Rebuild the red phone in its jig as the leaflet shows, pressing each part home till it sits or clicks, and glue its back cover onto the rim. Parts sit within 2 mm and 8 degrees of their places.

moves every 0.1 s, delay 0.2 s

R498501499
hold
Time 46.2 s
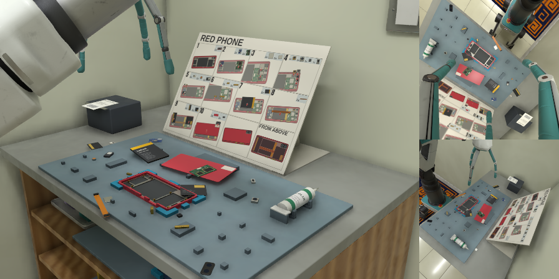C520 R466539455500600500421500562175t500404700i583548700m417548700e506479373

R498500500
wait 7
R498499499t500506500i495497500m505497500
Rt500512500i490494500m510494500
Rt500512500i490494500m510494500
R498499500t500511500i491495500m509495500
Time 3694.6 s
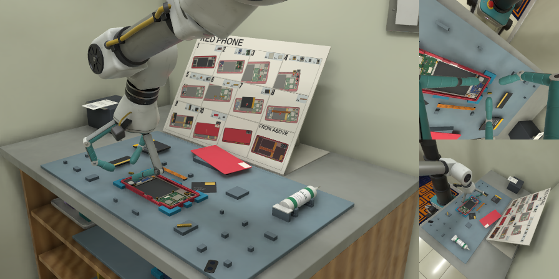C520 R459598451474593526434463566046t500471668i525515667m475515668e512492357

hold
hold
hold
hold
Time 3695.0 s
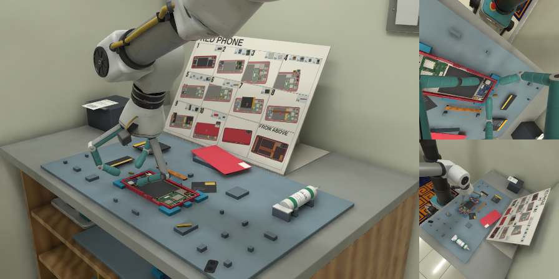C520 R462599449474593526434463566046t500471668i525515667m475515668e513491354

R493501504499500498500t500501500i499500500m501500500
R488502510497500496500
R482503517494500494500
R480503520492500492500e494507546
R482504518493500493500e494505542
R486504512495500495500
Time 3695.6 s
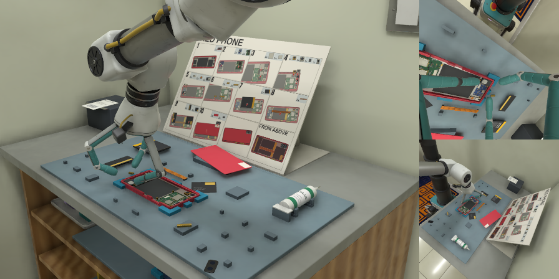C520 R459600451476594524433467567044t500472668i525515667m475515668e512493359

R493505506
R496505502
R498505500
R498505499
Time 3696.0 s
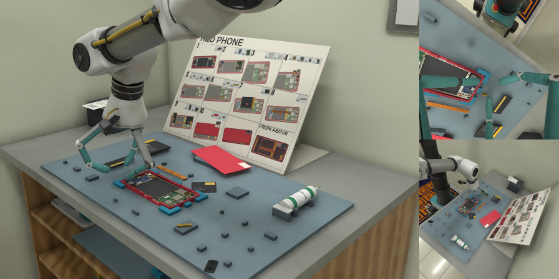C520 R455601456482597517431475568044t500472668i525515667m475515668e510494370

hold
R499503497
R499503497
R499503496t500498501
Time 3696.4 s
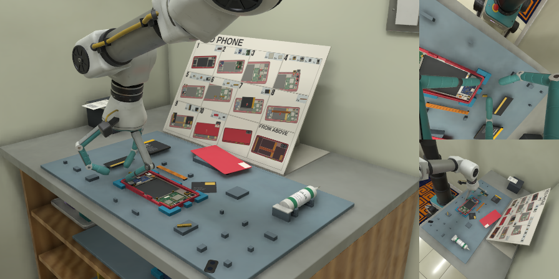C520 R455602456483597517431476569044t500473667i525515667m475515668e510495370

R499503496
R499502495
R499502495t500497502
R499502495t500496502
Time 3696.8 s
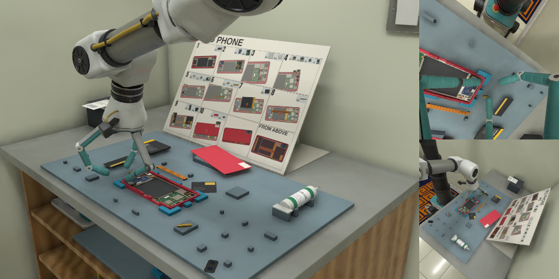C520 R455602455483597517431476568043t500474666i525515667m475515668e510495370

R499502496
R500501496t500496502
R499500498
Rt500496502
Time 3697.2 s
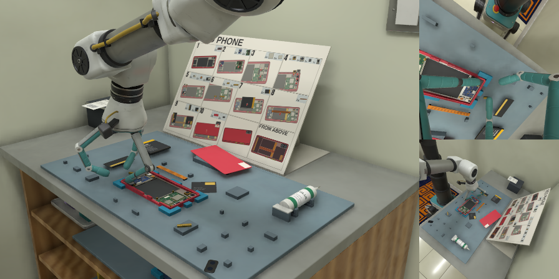C520 R455602454483597517431476569044t500473667i525515667m475515668e510495369

R499500500
hold
hold
Rt500499501
R498501499
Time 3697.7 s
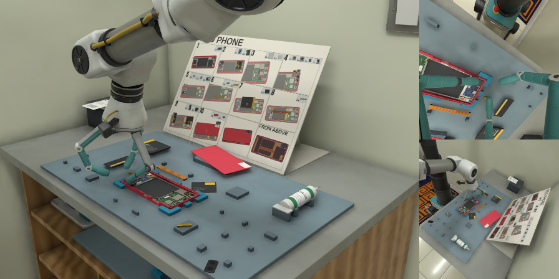C520 R455601454483597517431476569045t500470668i525515667m475515668e510495368

hold
R498501499t500500501
R498500499t500501500
R499498499
R501495498t500500499
R504493496t500501499
R509495491
R512499487
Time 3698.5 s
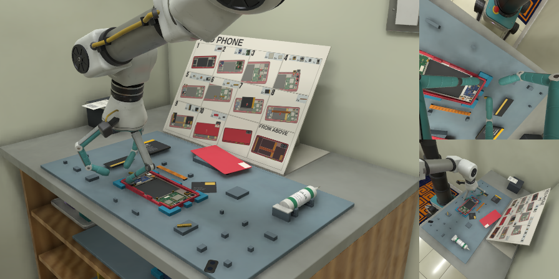C520 R456601453483597517431476569045t500471668i525515667m475515668e510494368

R512501487
R510502489
hold
hold
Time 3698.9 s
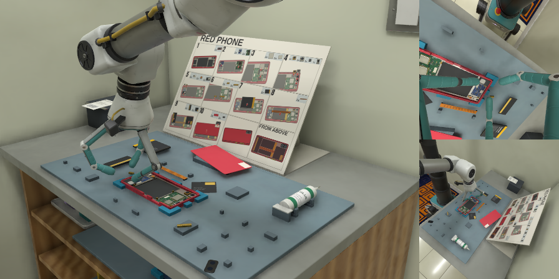C520 R459599450483597517431475569044t500472668i525515667m475515668e512492363

hold
hold
hold
R499498499499503499500
R498496500498507500500
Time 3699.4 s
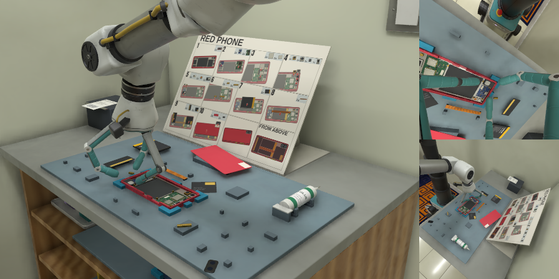C520 R461600449482597517431475569044t500472668i525515667m475515668e512492362

R498496500496515500500
R498498500494523501500
R498500500492530501500e497506507
R498500500491533501500
